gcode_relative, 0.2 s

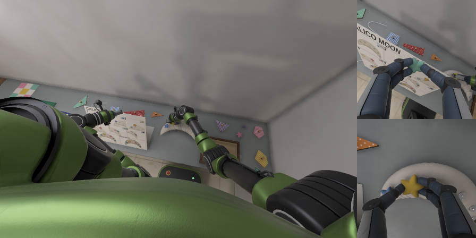R 495 120 66, 15 5 -99, 27 -96 -1, 23, tips 0 -31 145, 12 11 146, -12 8 146. L 367 436 332, 57 15 -81, 40 -91 11, 14, tips 0 16 145, 12 -15 146, -12 -15 146. Base. Head 11 64. Camera 90 13 985, 43 8 -90, 19 -98 0

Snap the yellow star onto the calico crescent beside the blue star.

T1 G91 G1 X-0.4 Y0.8 Z4.5 A0.0 B0.0 C0.0 S8.2
T1 M100 (thumb) 0.0 3.1 -0.8
T1 M100 (index) 0.0 -1.8 -0.7
T1 M100 (middle) 0.0 -1.8 -0.8
T2 G91 G1 X0.0 Y0.0 Z0.0 A0.0 B0.0 C0.0 S0.0
